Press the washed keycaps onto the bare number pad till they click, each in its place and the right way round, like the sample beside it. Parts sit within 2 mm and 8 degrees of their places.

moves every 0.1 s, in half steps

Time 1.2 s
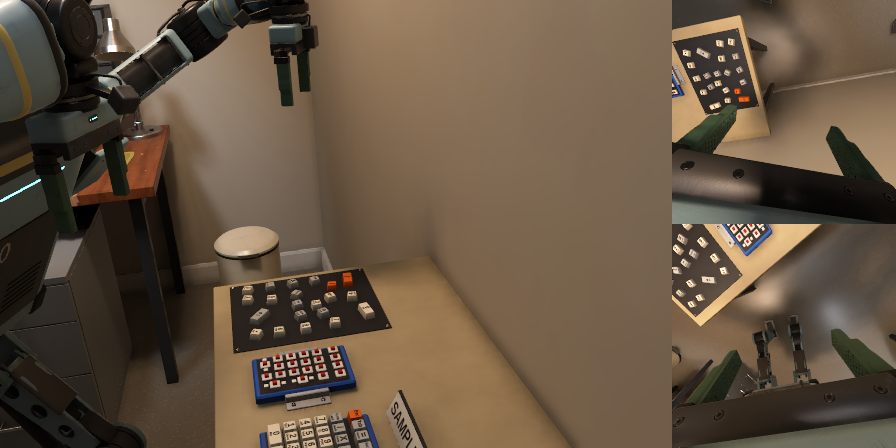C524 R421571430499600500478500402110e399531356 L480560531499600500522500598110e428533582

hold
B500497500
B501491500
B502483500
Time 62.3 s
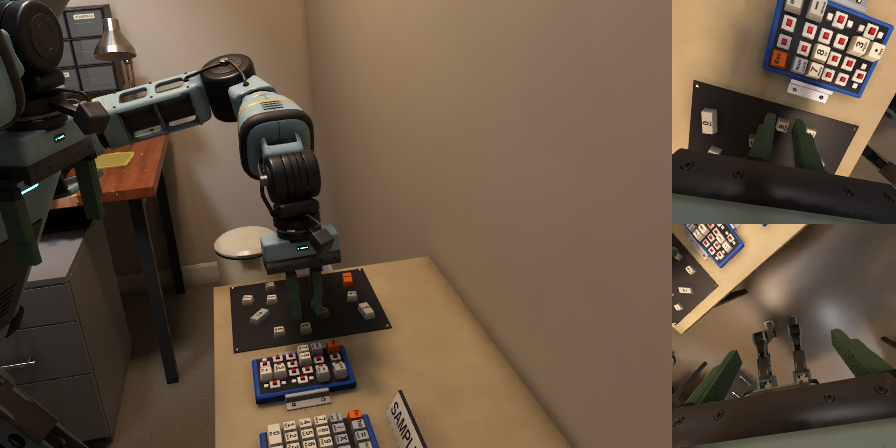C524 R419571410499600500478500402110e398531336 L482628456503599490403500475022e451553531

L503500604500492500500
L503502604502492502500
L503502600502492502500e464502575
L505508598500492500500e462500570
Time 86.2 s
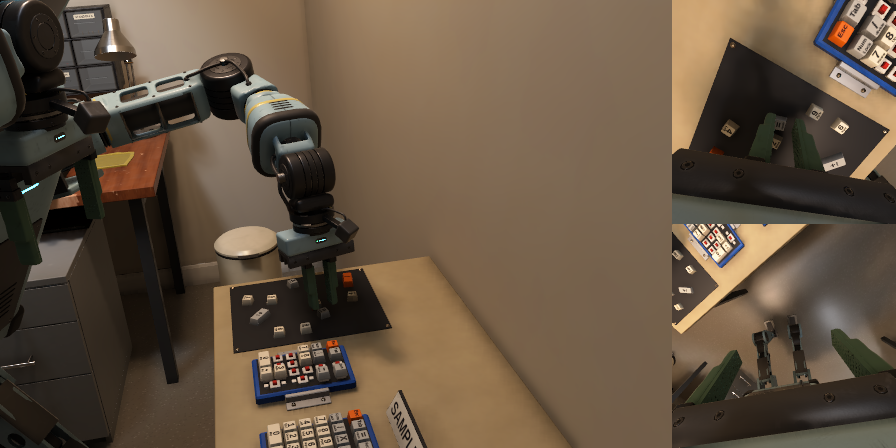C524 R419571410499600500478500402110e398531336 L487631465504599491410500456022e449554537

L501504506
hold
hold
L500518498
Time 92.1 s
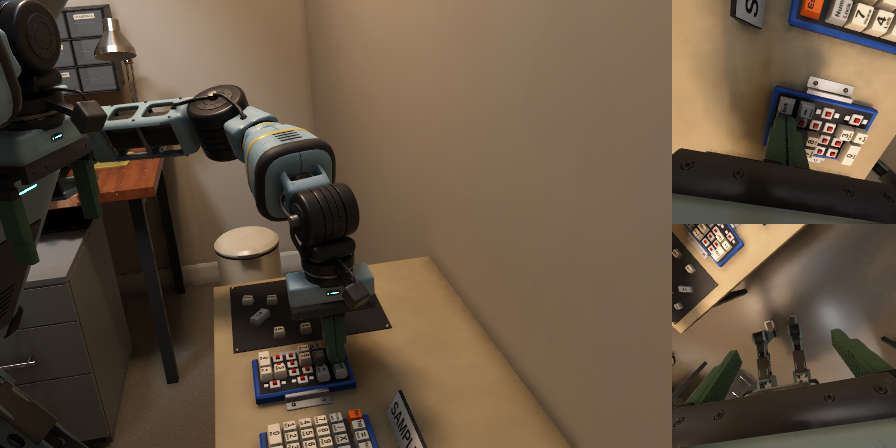C524 R418571410500600500478500402110e398531337 L492631428501600500402501482003e453561494

L502530500500500502500
L500510500
L500492504498498500537e501484508
L502484520490488497500
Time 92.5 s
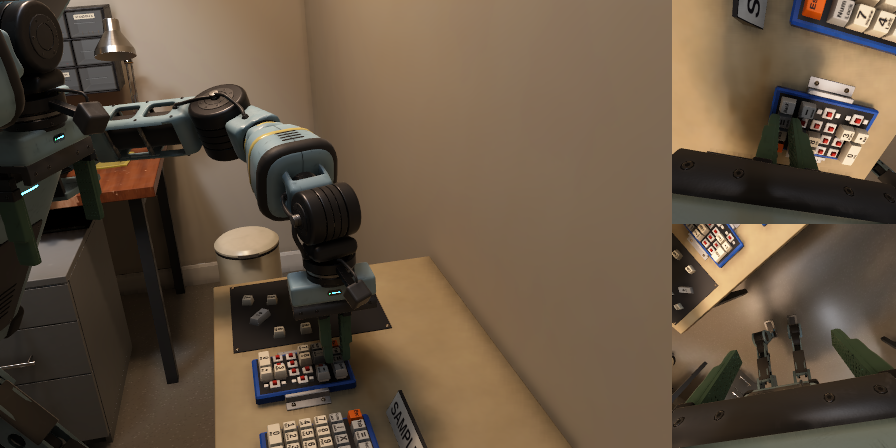C524 R419571410499600500478500402110e398531337 L492631428500600500402500482013e453560494

L504482542482474496500
L506492574486456497500
L510494595494440499500
L509498606498434500500
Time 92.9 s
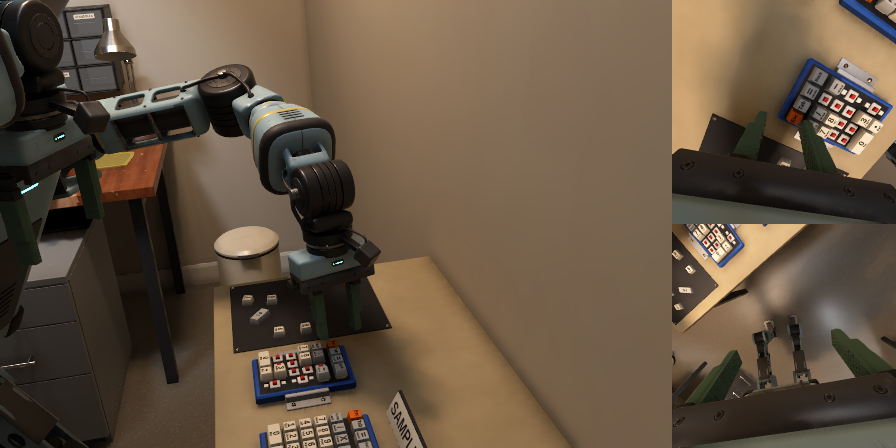C524 R419571410499600500478500402110e398531337 L494628443505600492412500452042e453555514

L509498608500434500500
L509500608500434502500
L511500605500434502500e480482572
L511502607500432502500e476482570
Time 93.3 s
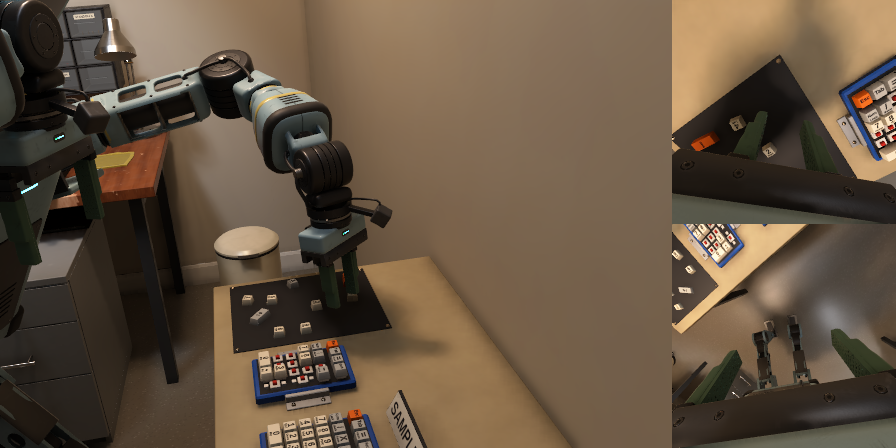C524 R419571410499600500478500402110e398531336 L496628466508600494445500416042e450551532

L511502607500432500500
L511508601500436500500
L510514593500442502500
L508518574500454502500
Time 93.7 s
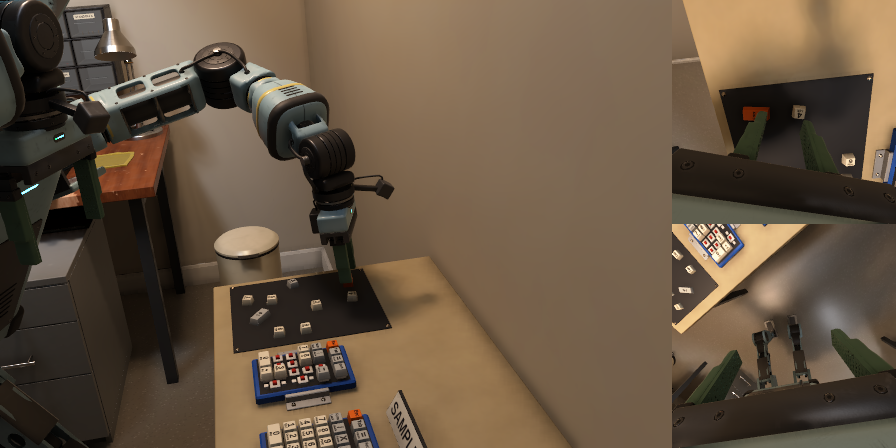C524 R419571410500600500478500402110e398531337 L499629488510600498490499400042e445551545

L505518552502468500500
L502512526502484500500
L501504508
hold
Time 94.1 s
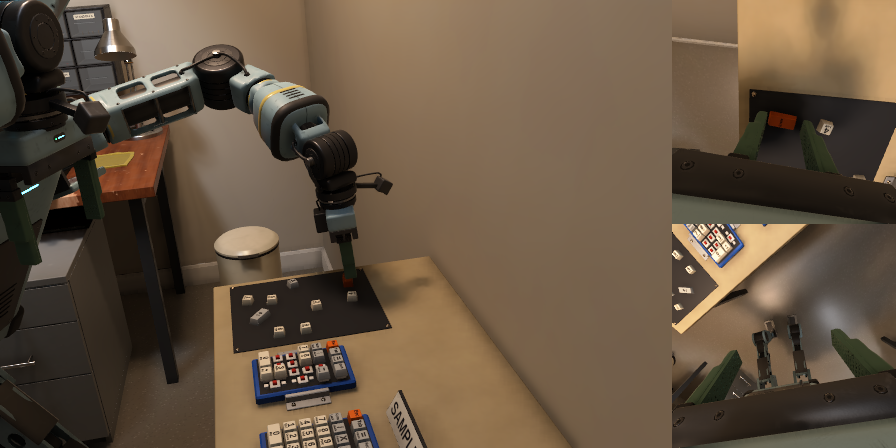C524 R419571410499600500478500402110e398531337 L499632495510600500505500400042e443552549

hold
L500518498
L500534500e506526499
L500530500e506526499
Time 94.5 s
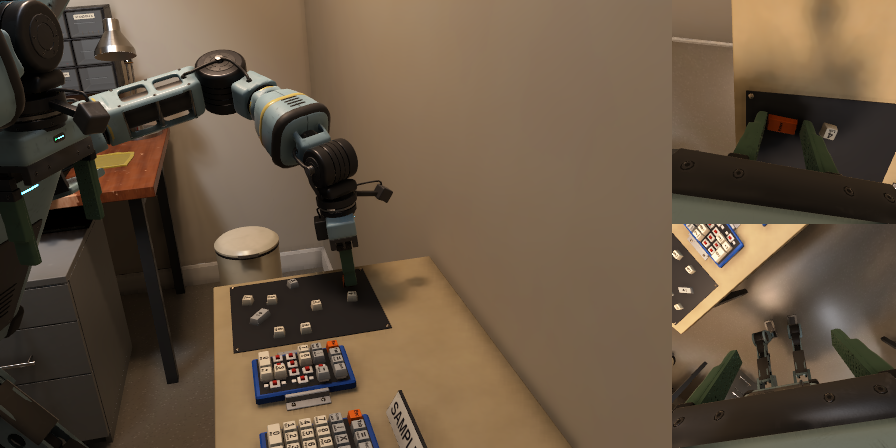C524 R419571410499600500478500402110e398531337 L499636495509600501505500400042e444554549

L502512502500500500492
hold
hold
hold
L500498500
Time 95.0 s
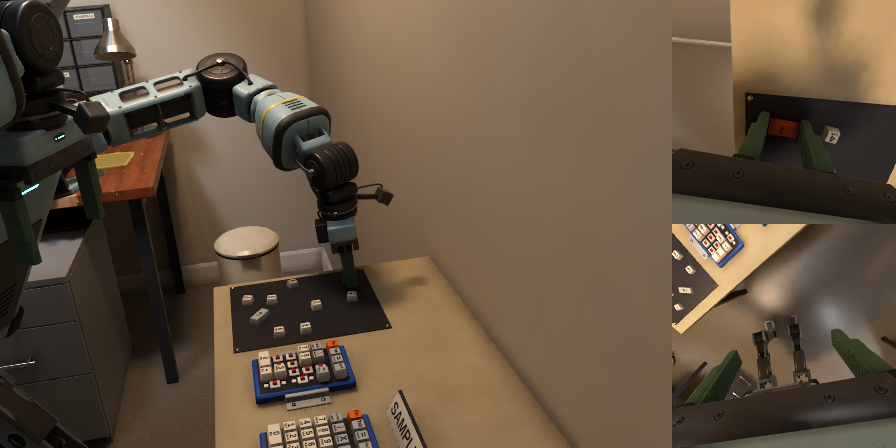C524 R419571410499600500478500402110e398531337 L499637495509600500505500400036e444556549

L500484500500500500497
L498470496500502500497
L492468481500510500497
L484474459500522500500
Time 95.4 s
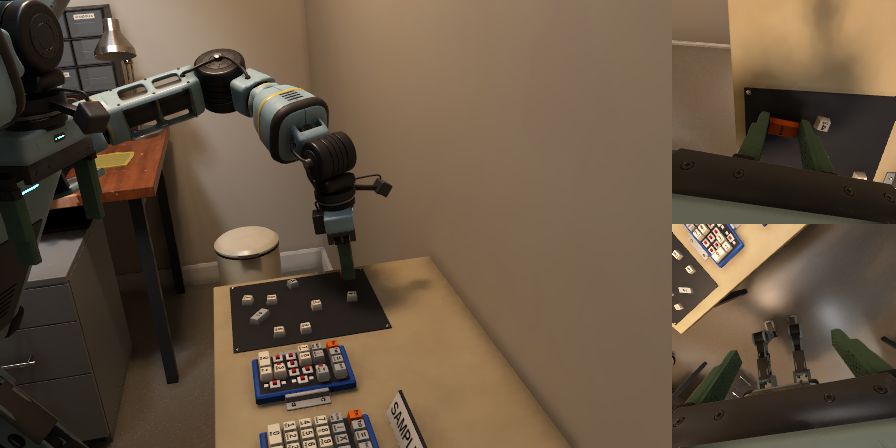C524 R419571410499600500478500402110e398531337 L498631493509600500500500400036e444554549

L474478428500538500500
L466484405500550500500
L461490393500556500500
L463494393500558500500e523494438
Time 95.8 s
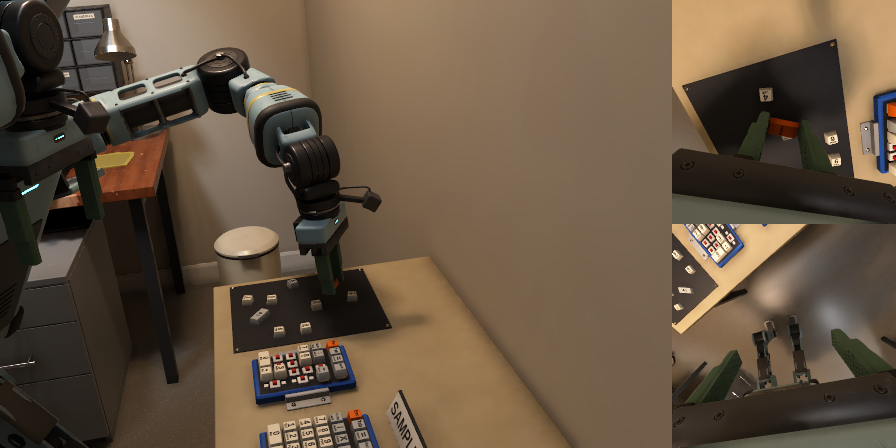C524 R419571410499600500478500402110e398531337 L491628472509600496463500407036e447552541

L463498395500558500500e520492434
L461500395500556500500
L461500395500556500500
L463500395498556500500
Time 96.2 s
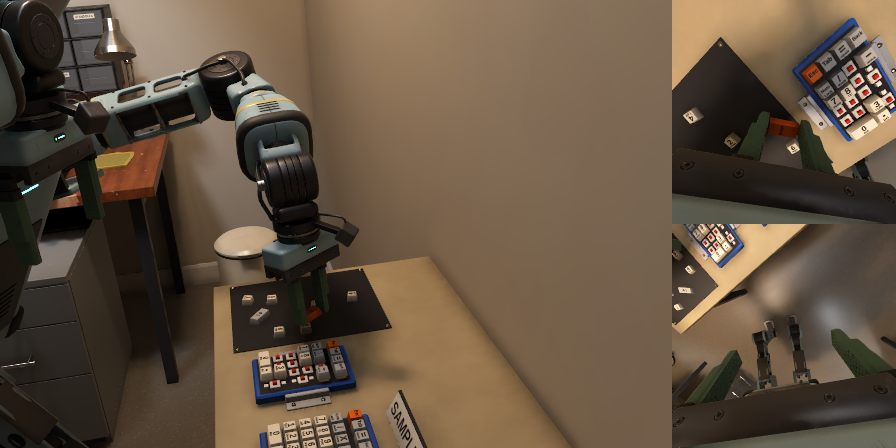C524 R419571410499600500478500402110e398531337 L482628450506600494428500431036e452552525

L463498395498556500500
L463500397500556498500
L465500401500554498500e503508417
L466502407500550500500e499510420
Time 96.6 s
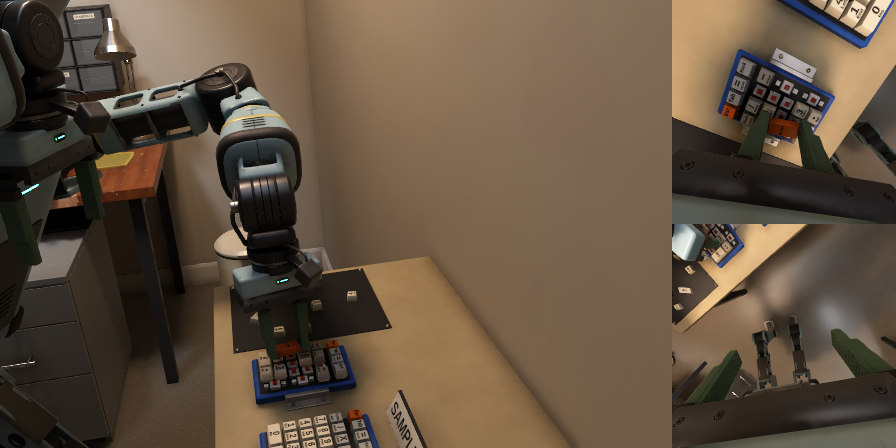C524 R419571410499600500478500402110e398531337 L474628427503600491406500466036e453554508

L473502426500538500500e496510436
L484504451498526500500
L492502477498514500500
hold
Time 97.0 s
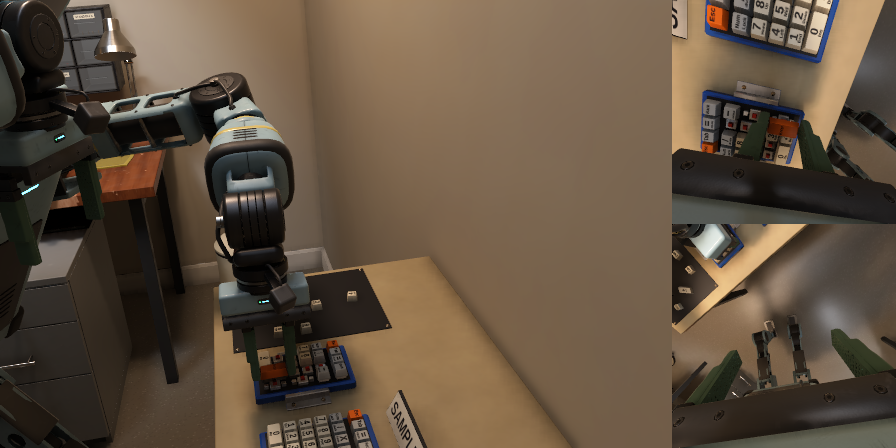C524 R419571410499600500478500402110e398531337 L471629418502600490402500482036e453556498

hold
L500500500
L500502500
L500514500
L500524500
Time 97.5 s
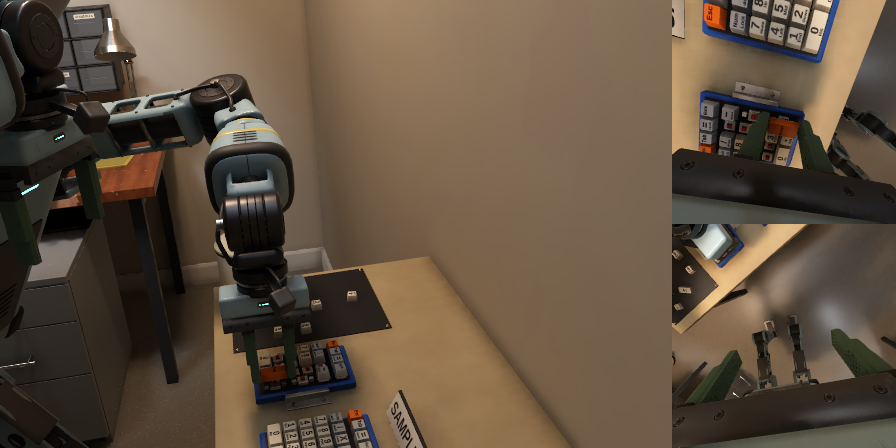C524 R419571410499600500478500402110e398531337 L471631418502600490402500482036e453557498

L500518500
L500508500500500500505
hold
hold
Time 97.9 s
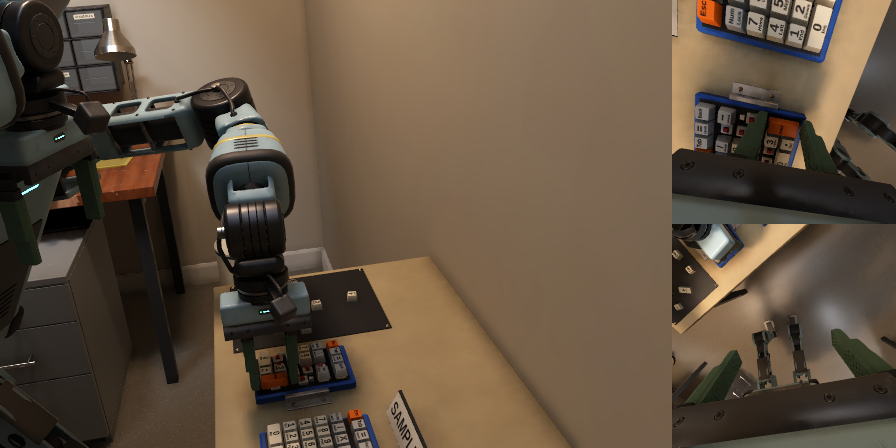C524 R419571410499600500478500402110e398531337 L471632418502600490402500482041e453558497

hold
L500498500
L500490502
L500484504502500500500
L499486506510500501500
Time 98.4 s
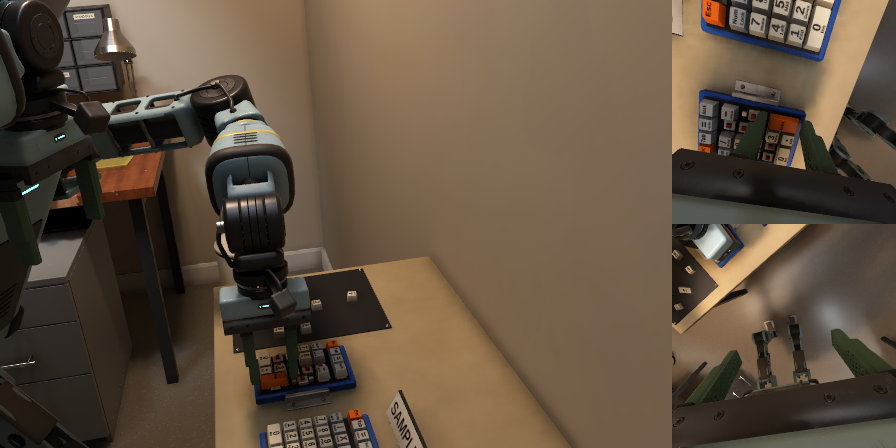C524 R419571410499600500478500402110e398531337 L471630419501600492402500482041e453557498

L499492508518500502500
L499496506514500503500
hold
hold
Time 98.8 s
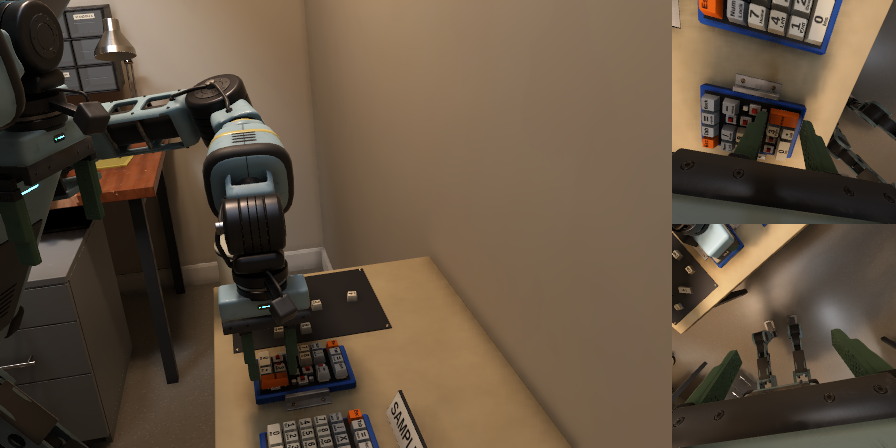C524 R419571410499600500478500402110e398531337 L470629420500600500402500482041e452556494

L500500500500498500467
hold
L500500498500500500500
hold
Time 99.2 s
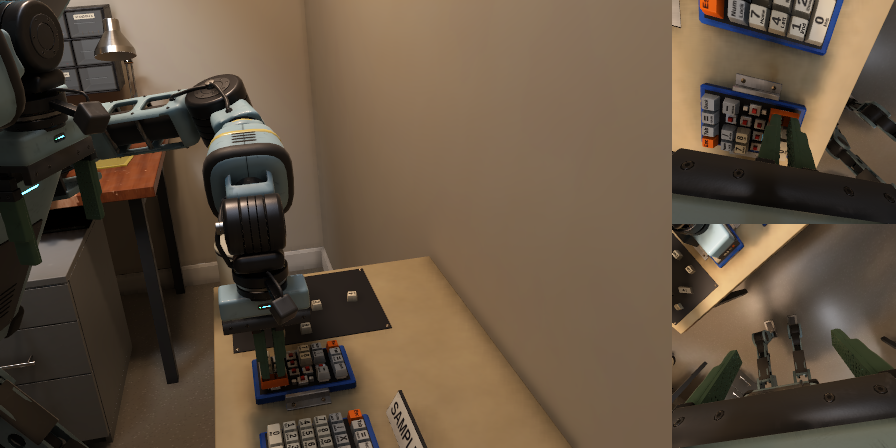C524 R419571410499600500478500402110e398531337 L470629420500600500402500481006e452556494

hold
hold
L500502500
L500508500
L502518500
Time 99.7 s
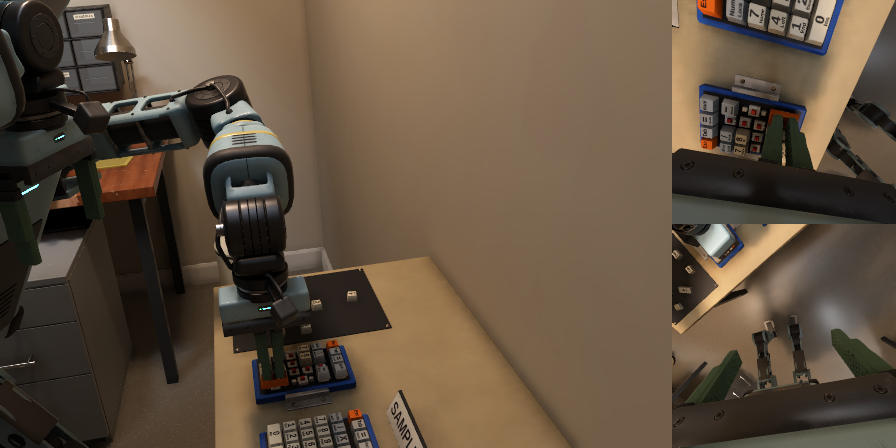C524 R419571410499600500478500402110e398531337 L470630420500600500402500481006e452557494

L502526500
L500530500
L500532500
hold
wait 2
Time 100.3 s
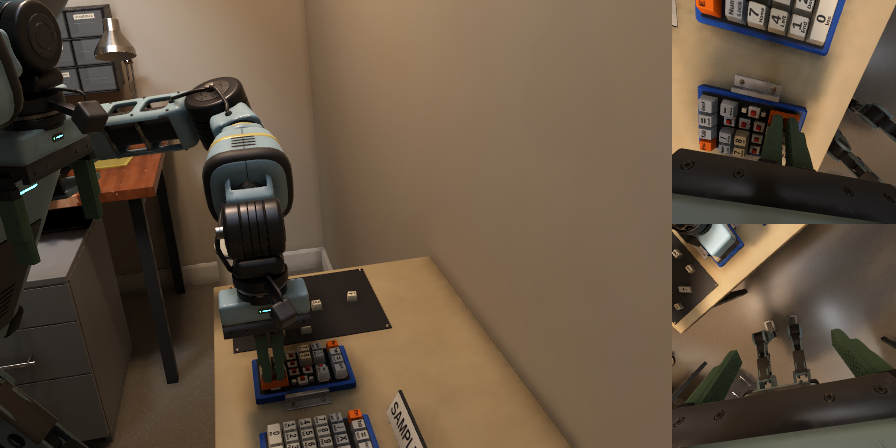C524 R418571410500600500478500402110e398531337 L470631420500600499402500481006e452558493

L500510500
L500492504500500500516
L502484520490498499500
L501484540480496496500
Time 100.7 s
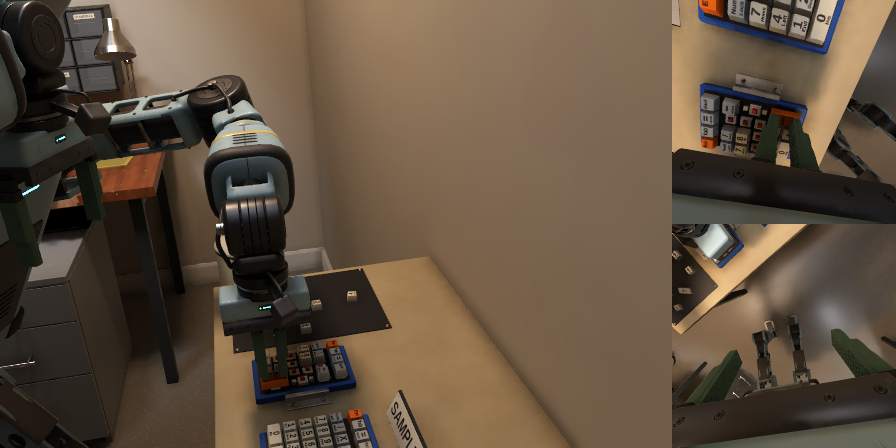C524 R419571409499600500478500402110e398531337 L471629421501600497402500481021e453556497

L502490570486492497500e504480596
L502494590494490499500
L503496598498490500500
L503500602500490502500
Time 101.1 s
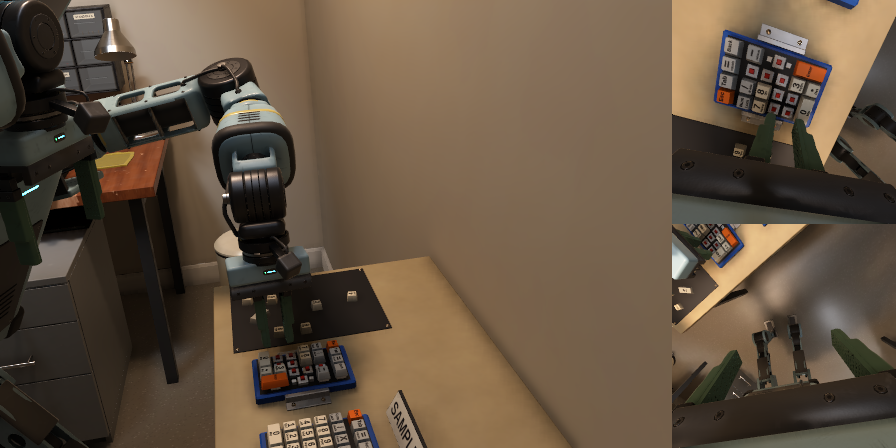C524 R419571410499600500478500402110e398531337 L471628439503599490403500474022e453553518

L503500602502490502500
L503500600502490500500e478490588
L503500600500490500500
L505500600500488500500
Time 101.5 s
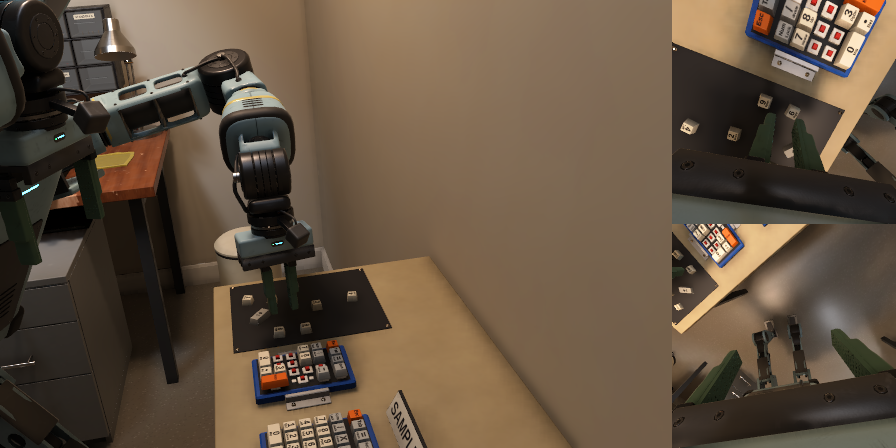C524 R419571410500600500478500402110e398531337 L472628461504599490406500467022e448552538

L503502602500488502500
L503502600500490500500e459504580
L504508596502490500500
L504514588502490500500
